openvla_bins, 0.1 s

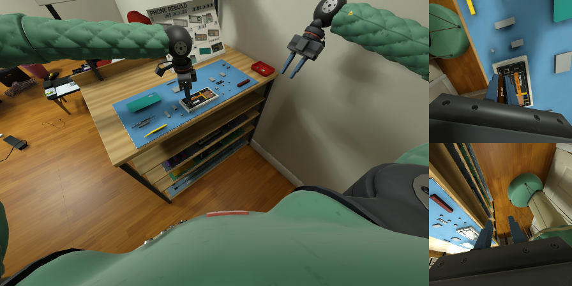R 306 -292 598, -39 74 55, 62 65 -44, 34. L -115 -203 627, 0 55 84, -17 -82 54, 12. Base. Camera 495, 0 -55 -83

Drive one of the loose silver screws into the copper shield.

128 128 128 128 128 128 78 128 128 128 128 127 128 1 128 128 128
